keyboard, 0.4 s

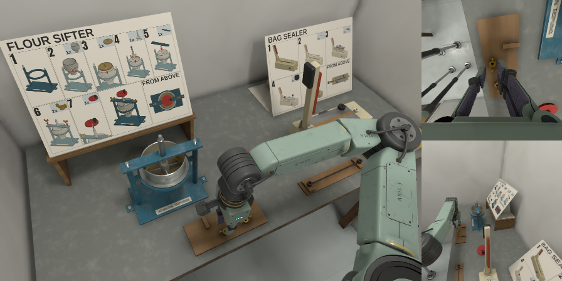R 74 691 307, 0 100 0, -32 0 95, 23. Base. Camera 756, 3 76 65, 100 -4 0

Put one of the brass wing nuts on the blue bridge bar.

> f18 w1
